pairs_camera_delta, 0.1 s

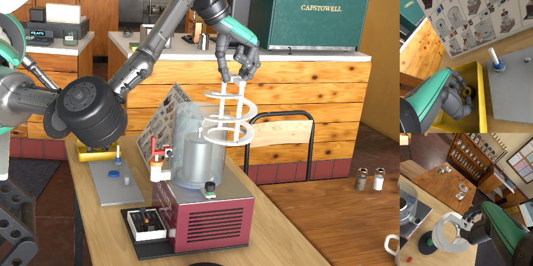R 71 -121 1060, -8 93 35, 94 -4 33, 18, tips 15 32 124, 24 65 125, 6 65 125, -10 43 56, -22 41 51. L -384 78 1891, -9 93 35, -72 18 -67, 10, tips 18 -28 107, 18 -63 108, 6 -44 67, -10 -40 60, -21 -40 54. Base. Camera 790, 8 -93 -36

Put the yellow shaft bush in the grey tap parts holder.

R: position x=+0 y=+0 z=+0 grip=-14 thumb thumb_x=+3 thumb_y=+24 thumb_z=-9 index index_x=-2 index_y=-13 index_z=-4 middle middle_x=-1 middle_y=-12 middle_z=-5 ring ring_x=+0 ring_y=+0 ring_z=+0 little little_x=+0 little_y=+0 little_z=+0 | L: position x=+1 y=-5 z=-2 grip=-10 thumb thumb_x=+0 thumb_y=-2 thumb_z=-1 index index_x=+1 index_y=+5 index_z=-2 middle middle_x=+0 middle_y=+0 middle_z=-3 ring ring_x=+0 ring_y=-1 ring_z=-1 little little_x=+0 little_y=+0 little_z=-1
